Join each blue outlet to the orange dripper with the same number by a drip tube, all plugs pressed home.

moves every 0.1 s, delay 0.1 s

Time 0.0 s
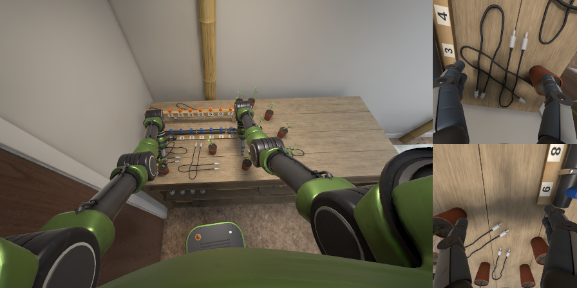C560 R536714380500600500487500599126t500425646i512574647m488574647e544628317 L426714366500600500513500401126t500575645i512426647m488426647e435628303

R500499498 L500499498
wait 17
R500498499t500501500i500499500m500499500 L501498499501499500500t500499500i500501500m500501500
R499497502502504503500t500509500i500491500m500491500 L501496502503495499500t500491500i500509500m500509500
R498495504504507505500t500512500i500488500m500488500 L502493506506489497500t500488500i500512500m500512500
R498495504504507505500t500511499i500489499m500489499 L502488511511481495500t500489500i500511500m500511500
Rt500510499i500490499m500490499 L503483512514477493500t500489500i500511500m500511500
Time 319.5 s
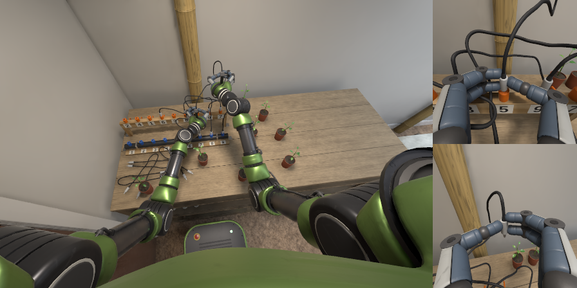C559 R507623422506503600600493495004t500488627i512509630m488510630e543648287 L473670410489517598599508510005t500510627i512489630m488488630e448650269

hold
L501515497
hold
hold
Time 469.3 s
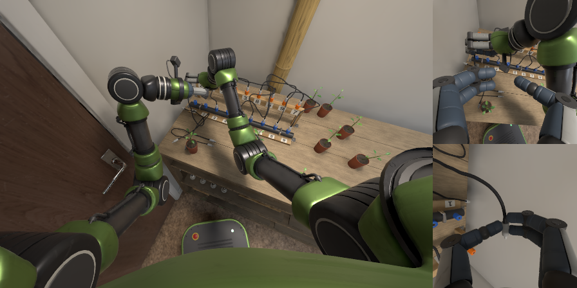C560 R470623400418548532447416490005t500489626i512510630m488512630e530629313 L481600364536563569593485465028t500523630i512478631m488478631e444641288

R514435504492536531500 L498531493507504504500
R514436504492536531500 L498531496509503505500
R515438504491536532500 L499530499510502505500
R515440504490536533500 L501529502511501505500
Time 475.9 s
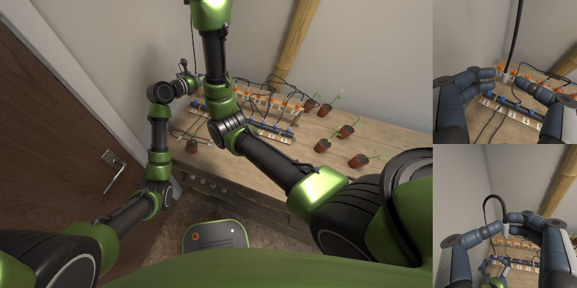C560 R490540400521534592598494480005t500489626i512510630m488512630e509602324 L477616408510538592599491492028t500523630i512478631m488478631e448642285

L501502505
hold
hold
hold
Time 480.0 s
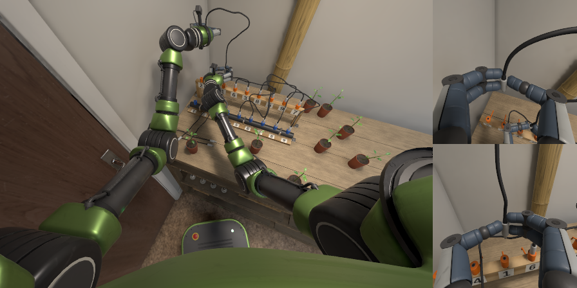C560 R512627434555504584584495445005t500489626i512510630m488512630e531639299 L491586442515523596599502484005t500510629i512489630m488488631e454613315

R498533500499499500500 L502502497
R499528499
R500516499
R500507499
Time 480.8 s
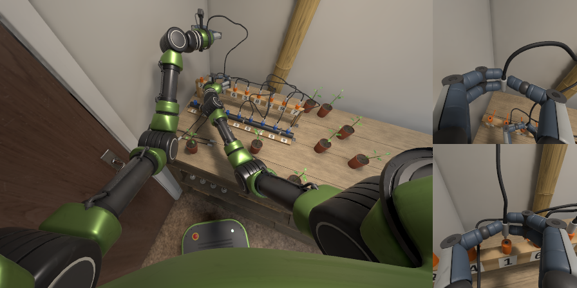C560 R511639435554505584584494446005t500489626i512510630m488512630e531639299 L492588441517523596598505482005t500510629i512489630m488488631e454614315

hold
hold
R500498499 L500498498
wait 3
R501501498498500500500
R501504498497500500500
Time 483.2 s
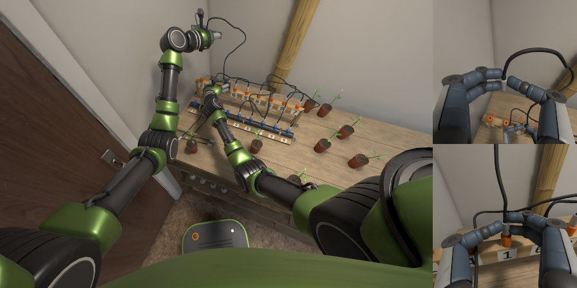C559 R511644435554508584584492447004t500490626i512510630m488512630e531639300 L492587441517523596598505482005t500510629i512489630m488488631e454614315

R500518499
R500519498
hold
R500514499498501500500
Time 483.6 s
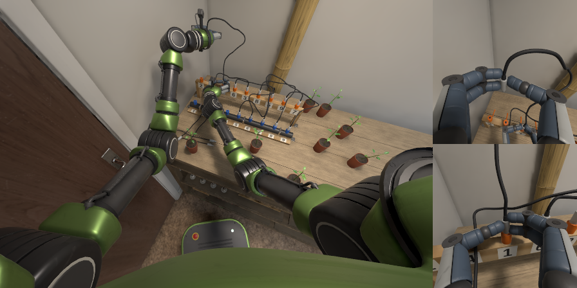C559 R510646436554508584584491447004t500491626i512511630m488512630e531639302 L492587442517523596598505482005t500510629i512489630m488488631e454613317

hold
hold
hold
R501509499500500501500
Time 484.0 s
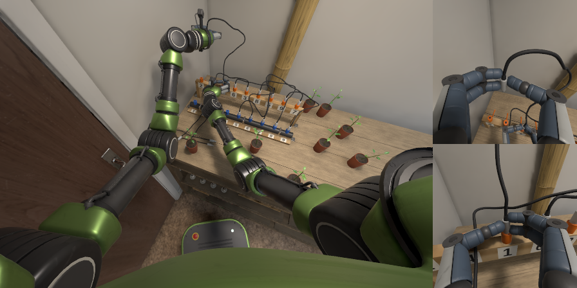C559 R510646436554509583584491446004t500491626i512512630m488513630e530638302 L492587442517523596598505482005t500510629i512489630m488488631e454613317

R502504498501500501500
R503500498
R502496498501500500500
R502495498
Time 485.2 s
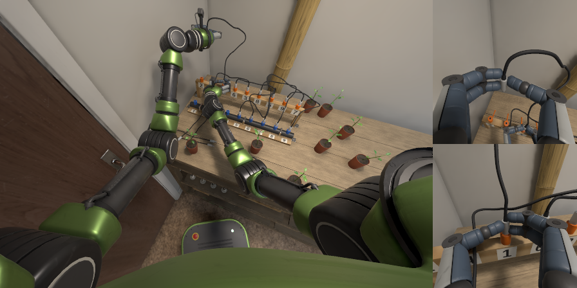C560 R511645434554508584584492446004t500491626i512511630m488511630e531640298 L492588441517524596598505482005t500510629i512489630m488488631e454614314

Rt500495501i500503499m500503499 Lt500493496i500505498m500507497
Rt500488503i500510500m500509500 Lm500506497
Rt500488503i500511500m500511501
Rt500491503i500508501
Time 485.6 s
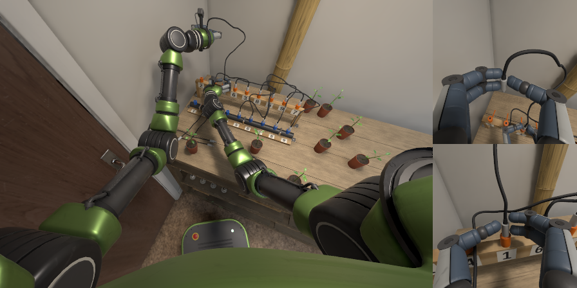C560 R511644434554508584584493446016t500483628i512516630m488516630e531639299 L492587441517523596598505482005t500511629i512489630m488488631e454614315

Rt500496501m500504501 Lt500494496
Rt500499500m500501500
hold
hold
R499498496
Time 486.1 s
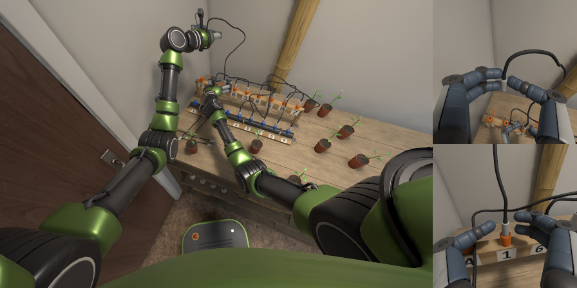C560 R511644435554508584584492446028t500477629i512522631m488522630e531639299 L492588441517524596598505482006t500511629i512489630m488488631e454614315

R494493488
R487486478
R477477464
R471471453 L499500498
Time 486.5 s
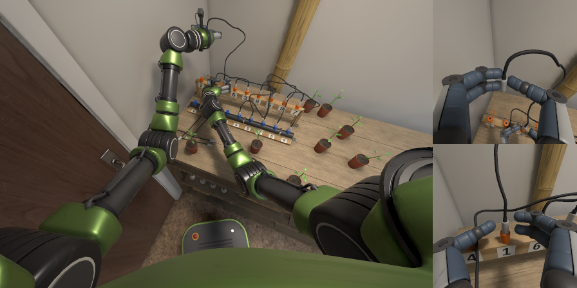C560 R510643431554508584584492446028t500477629i512522631m488522630e531641296 L492588441517524596598505482006t500511629i512489630m488488631e454614315

R472467449501500500500 L496504496t500494497i500504498m500505498
R479468451 L491512494499500500500
R494472460501500501500 L482526489498501500500
R509477468502500501500 L475541483498500499500
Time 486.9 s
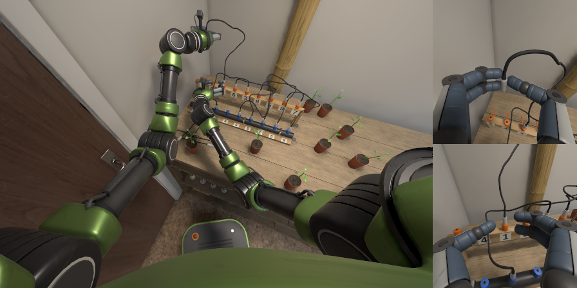C560 R500632415554508584584493447028t500477629i512522631m488522630e530645287 L491589441517524596598505482006t500511629i512489630m488487631e454615314

R522481476 L469554476498497497500
R529483481501499500500 L468561471499494496500
R532485484500499499500 L468564467500491495500
R533487487499499498500 L471566465502490496500
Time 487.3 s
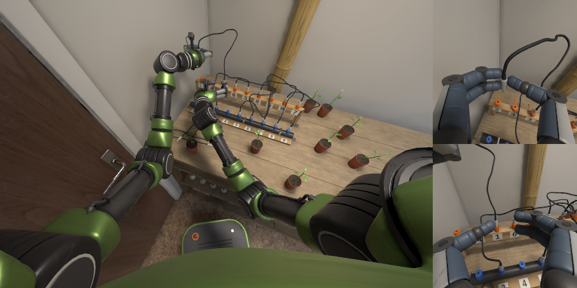C560 R505625406553507585585494447028t500477629i512522631m488522630e534649280 L481607434515526595599502484006t500511629i512489630m488487631e449627304

R532489491499500498500 L476568471502493500500
R531491495499501499500 L482571480501498504500
R526494499 L491568493500505507500
R519496502500502501500 L499565502499509507500
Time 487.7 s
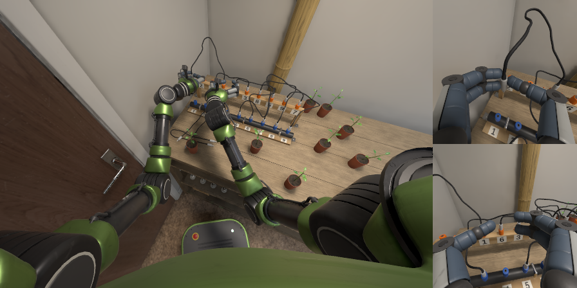C559 R517621403552507585585492448028t500477629i512522631m488522630e539651277 L471631424507524597600501493006t500511629i512489630m488488631e446641288

R512498503 L502556505499509506500
L502547502
R503499500500501500500 L501536500
L501527498500501500500
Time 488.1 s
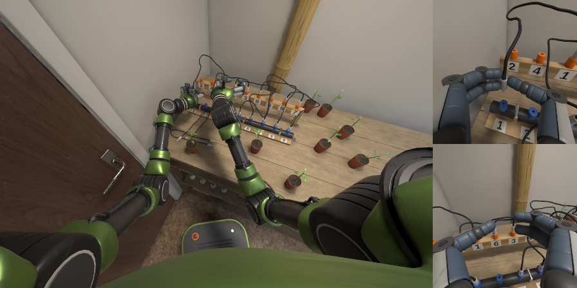C560 R522620403554508584584493447028t500477629i512522631m488522630e541651276 L471652425514526596598508483006t500511629i512489630m488488631e444641287

L501516498
L500507499
hold
hold
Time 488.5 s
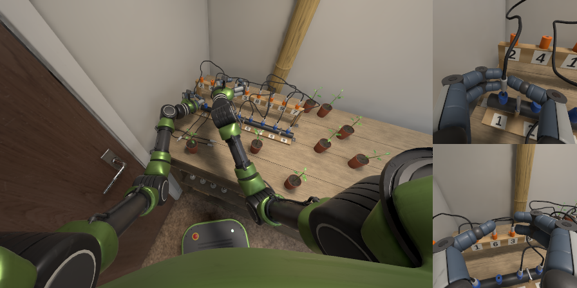C560 R522620403554508584584492446028t500477629i512522631m488522630e541651277 L471660425515525596598508482006t500511629i512489630m488488631e444641288

hold
hold
L500502499501500499500
L500505499502500499500
L499507499502500499500
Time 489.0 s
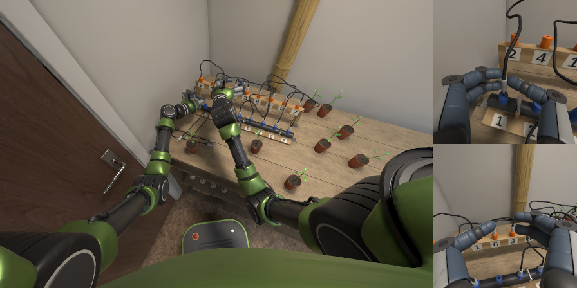C560 R522620403554508584584492446028t500477629i512522631m488522630e541651277 L471660425515525596598508482006t500511629i512489630m488488631e444641288

L499507499
L500506498
L501505498
L501503499
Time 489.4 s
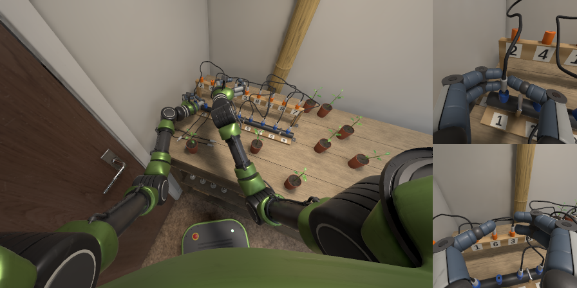C560 R522620403554508584584492446028t500477629i512522631m488522630e541651276 L471663425515524596598507483006t500511629i512489630m488488631e444641288

hold
L500501499
hold
hold
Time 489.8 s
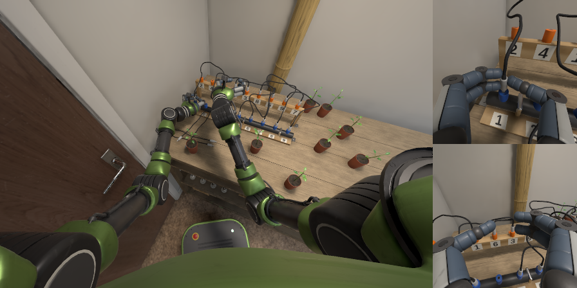C560 R522620404554508584584492446028t500477629i512522631m488522630e541651277 L471663425515523596598507483006t500511629i512489630m488487631e444640288

L500504499t500490494i500507497m500508496
L501508499t500486490i500511494m500512493
L502513499499500500500
L502518499498500500500m500512494
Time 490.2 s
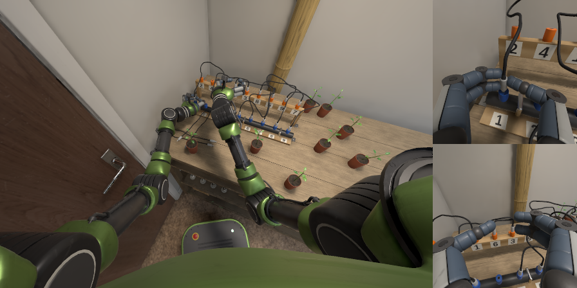C559 R522620404554508584584492446028t500477629i512522631m488522630e541651277 L471664425515523596598507483005t500510628i512489630m488488630e444640289

L502519499
L502520499497500500500
L502518498
L502516496
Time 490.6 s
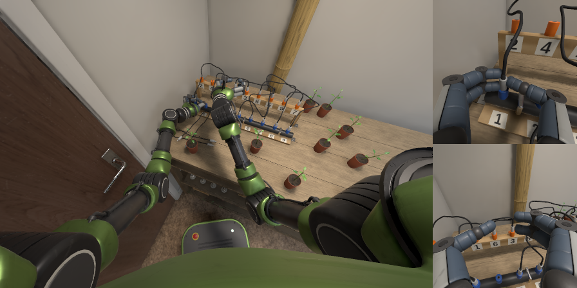C559 R522620404554508584584492446028t500477629i512522631m488522630e541651278 L471666427515524596598507483004t500509627i512489630m488487630e444640291

L502516497
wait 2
L501510497499500499500
L500504497500500499500
L499499497501500499500
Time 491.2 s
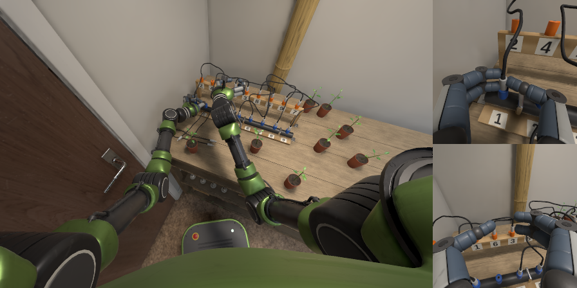C559 R522620404554508584584492446028t500477629i512522631m488522630e540651278 L471666427515525596598507483004t500509627i512489630m488487630e444639291

L499496497
L499495497
hold
hold
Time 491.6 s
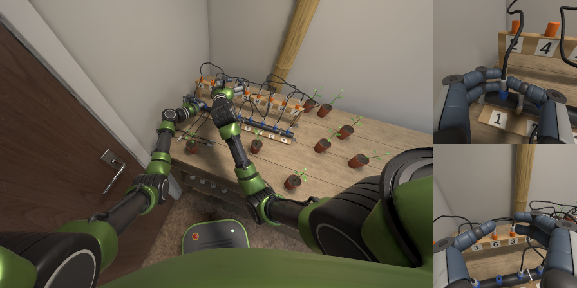C560 R522620404554508584584492446028t500477629i512522631m488522630e540651276 L471666425515525596598507483004t500509627i512489630m488487630e444640288

R500499497
L500496498501500500500
hold
hold
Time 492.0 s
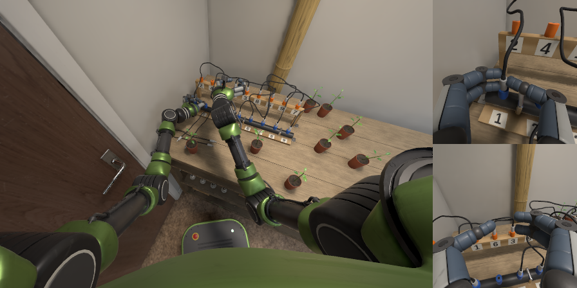C560 R522620403554508584584492446028t500477629i512522631m488522630e541651276 L471666424515524596598507483004t500509628i512489630m488487630e444641288

Rt500504500i500496500m500496500 Lm500512494
Rt500502500i500499500m500499500 Lt500493495i500506496m500507496
Rt500502500i500497500m500497500 Lt500504500i500497499m500498499
Rt500501500m500499500 Lt500512501i500490500m500492500
Rt500504498i500497499m500497499 Lt500513501i500490500m500491500
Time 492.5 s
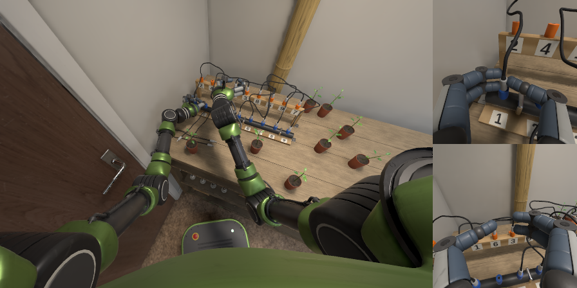C560 R522620403554508584584492446023t500479629i512520631m488520630e541651276 L471666424515523596598507483006t500511628i512488630m488487630e444641287

Rt500501500i500499500m500499500 Lt500510502m500492501
Rt500503499i500498499m500498499 Lt500504501m500497501
Rt500499501i500500501m500500501
Lt500499500
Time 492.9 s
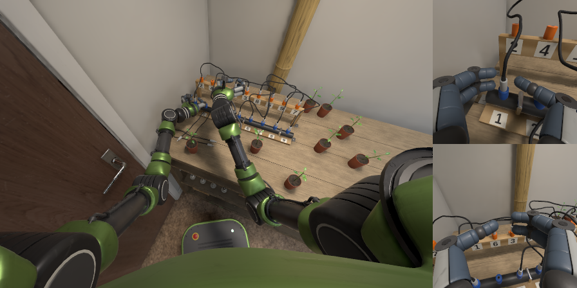C560 R522620403554508584584492446019t500482628i512518630m488518630e541651277 L471665425515523596598507483028t500523630i512479630m488478631e444641288

hold
L500498497
L498495488
L497490476
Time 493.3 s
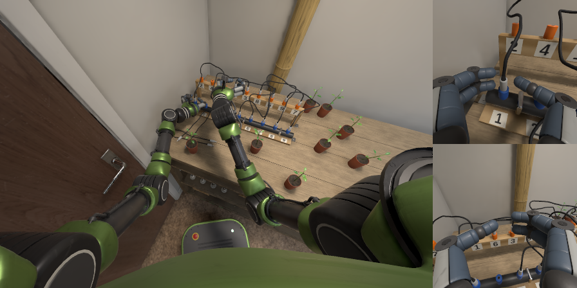C560 R522620403554508584584492446020t500481629i512518631m488518631e541651276 L471665424515524596598507483027t500522629i512478630m488478631e444641288

R499499499500500501500 L494483462501500501500
R498499499498500502500 L493472455503500503500
R493499499495500507500 L493455468507500507500
R487500499490501512500 L495440489512499512500
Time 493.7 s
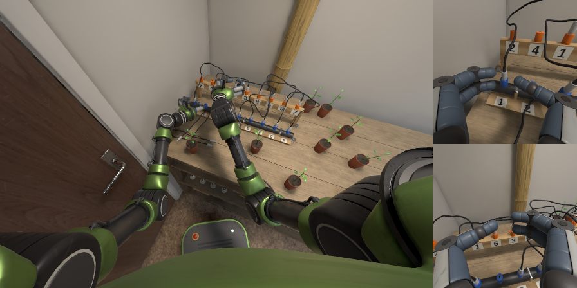C560 R522620403554510584584493446020t500481629i512518631m488518631e540651277 L469658412515522596598509483027t500522629i512478630m488478631e443647276

R479501498486501517500 L497429507516498516500
R474503497482501520500 L498426510518496517500
R467504494478501523500 L498429495520494514500
R463505491475502525500 L497438474521493509500
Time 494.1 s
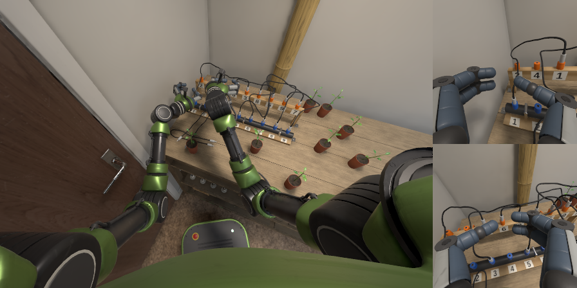C560 R514622403550535579584501446020t500481629i512518631m488518631e536648283 L467633413509506599595530490027t500522629i512478630m488478631e444647275

R463505489475501523500 L495458450519493503500
R468505489477501519500 L492476434515494497500
R473504490480500515500 L491491424510496492500
R477504492483501513500 L492498422507497490500
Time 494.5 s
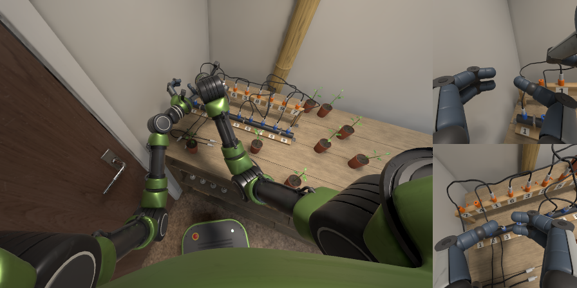C560 R501625400538568563582507443020t500481629i512518631m488518631e529642294 L465619396501485599594533504027t500522629i512478630m488478631e444652263

R479505493484501512500 L492502422504497489500
R480505494484501511500 L493504422502498488500
R480506494484500510500 L494507421499499487500
R478505493483500510500 L495510422497500487500
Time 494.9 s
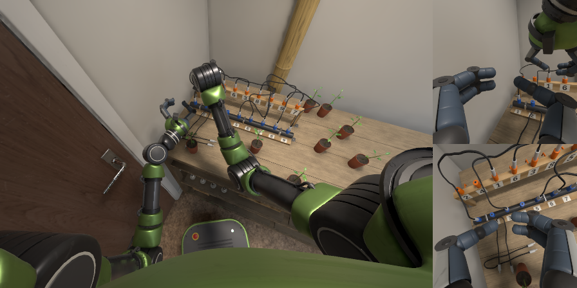C560 R493627397528584547580507441020t500481629i512518631m488518631e525637301 L462619369496482598598520508027t500522629i512478630m488478631e443655235

R476506492481500511500 L499517424494501488500
R473506491478501511500 L503525428491503489500
R472506489476501511500 L510539438487506491500
R471505488476501510500 L515549448485508493500
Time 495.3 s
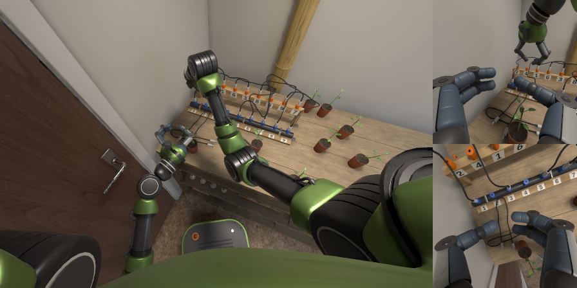C559 R484630394516595525579503439020t500481629i512518631m488518631e522631308 L461626343495491599600507505027t500522629i512478630m488478631e441649205

R475504489479501509500 L518555461485509495500
R479503490482501508500 L519553470487509497500
R484502491485500506500 L517547478489508499500
R487500492488500505500 L516540483491508500500
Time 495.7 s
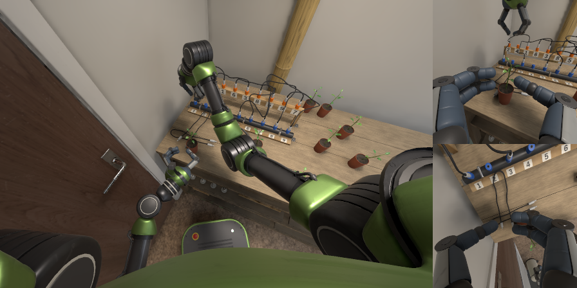C559 R475632390506600500578495438020t500481629i512518631m488518631e520623315 L467645329506508600600501494027t500522629i512478630m488478631e439641190

R491500494491500503500 L512532487493506500500
R494499495494501502500 L510524491494505500500
R497499497496500501500 L506514494
R499499498498500501500
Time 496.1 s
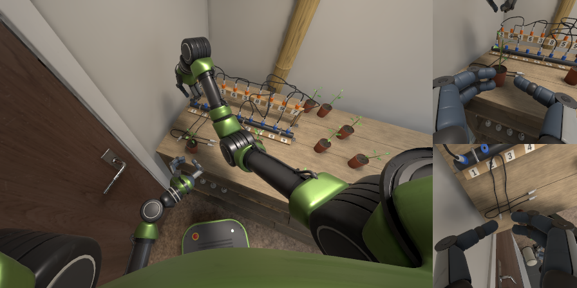C559 R471632388503599489578491439020t500481629i512518631m488518631e518620317 L471656325513516598599500487027t500522629i512478630m488478631e438640187

R500499499
L501500499
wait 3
L501499500
R501500499
L502500500
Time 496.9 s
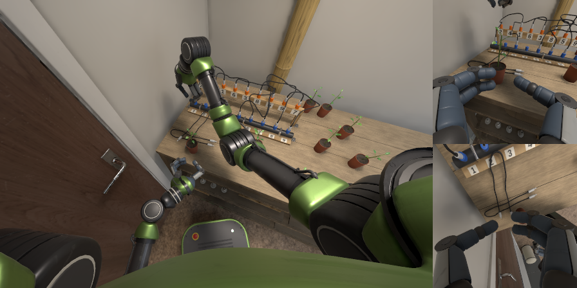C559 R471632388502599488579491439020t500481629i512518631m488518631e518619318 L472657325513517598599500486027t500522629i512478630m488478631e437640187

hold
hold
hold
L500499499
R501495499e500496500 L500495499e502496501
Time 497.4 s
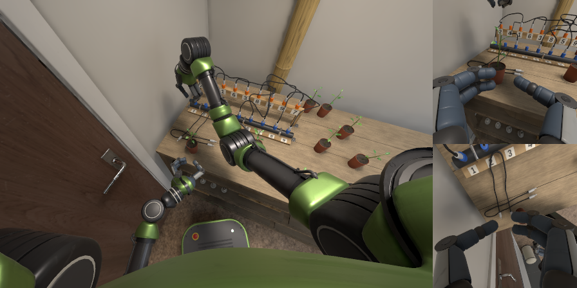C559 R471632388502599488579491439020t500481629i512518631m488518631e518619318 L472657325513517598599500486027t500522629i512478630m488478631e437640187

R501488499e500488500 L501488499e502489501
R501478499e500480501 L501479499e501481501
R501471499e500474502 L501472499e501477501
R501468499e499472502 L501469499e501475500
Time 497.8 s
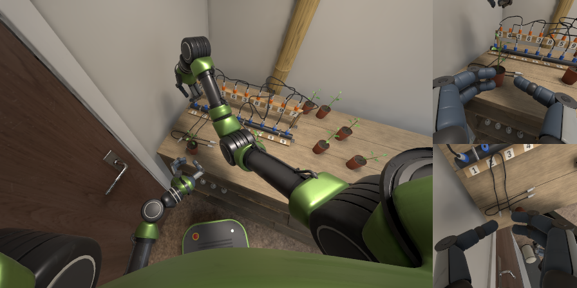C560 R471632388502599488579491439020t500481629i512518631m488518631e518620318 L472657325513517598599500486027t500522629i512478630m488478631e437641187

R501470499e500472502 L501470499e501475500
R501473499e500474500 L501473499e501475501
R501475499e500475500 L501474499e501475501
R501476499e500475500 L501475499e501475501
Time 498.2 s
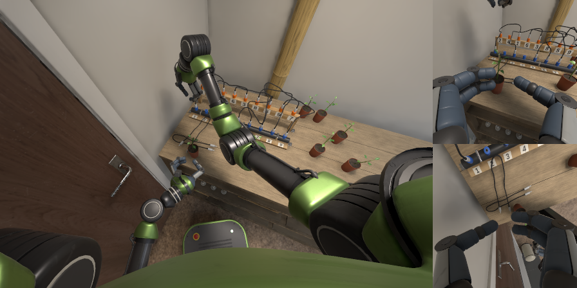C559 R471630388502599488579491439020t500481629i512518631m488518631e518619318 L472655325513517598599500486027t500522629i512478630m488478631e437641187

R501475499e500475500 L501475499e501475501
R501476499e501476500 L501476499e501475501
R501480499e501478498 L501481499e501476501
Re501486498 L501489499e501484501
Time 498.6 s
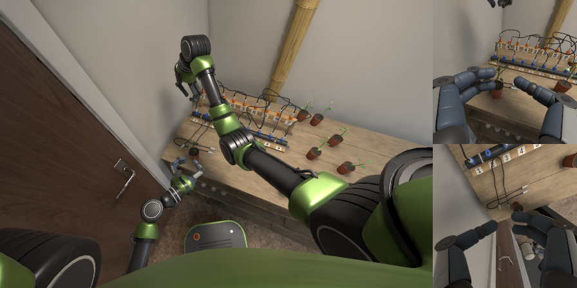C559 R471631388502599488579491439020t500481629i512518631m488518631e518619318 L472656325513517598599500486027t500522629i512478630m488478631e437641187

hold
R501499499
hold
hold
hold
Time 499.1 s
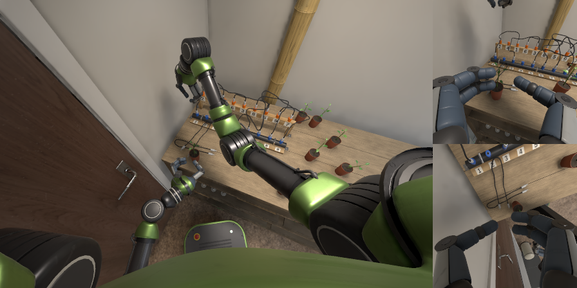C559 R471632388502599488579491439020t500481629i512518631m488518631e518619318 L472657325513517598599500486027t500522629i512478630m488478631e437640187

R499508496499499500500 L498499498
R497521494498498501500 L496499498
R495539492495497501500 L492499498
R495553492493496500500 L489499498
R496564493490496500500 L487499498
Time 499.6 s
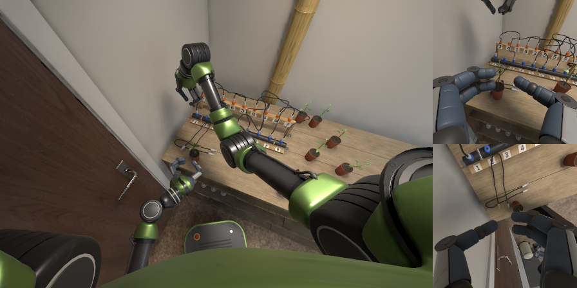C559 R470639387502599486580490441020t500481629i512518631m488518631e519621316 L471657325513517598599500486027t500522629i512478630m488478631e439640187

R497570493489497500500 L486500497
R493571489491498500500 L486500497
R487568483495498500500 L486499497
R476559474503498500500 L487499497
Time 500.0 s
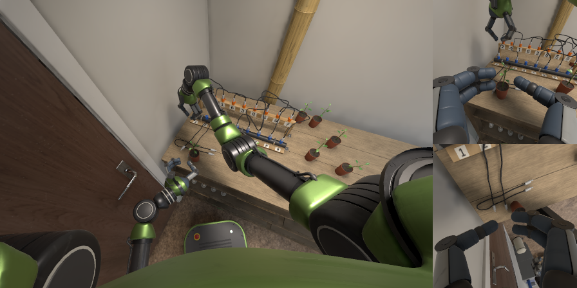C559 R468663384503596473582482446020t500481629i512518631m488518631e520624314 L465657324513517598599500486027t500522629i512478630m488478631e447639186

R468550468509498501500 L488499497
R467544468512498502500 L490500497
R472541472511498502500 L492499498
R483540481508498502500
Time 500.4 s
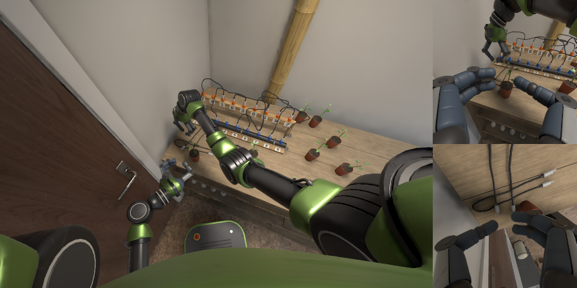C559 R458682374503598479584486447020t500481629i512518631m488518631e518631304 L461657324513517598599500486027t500522629i512478630m488478631e454639187

R492537490 L499499500
R498532496502500501500
R500525498
R501515499
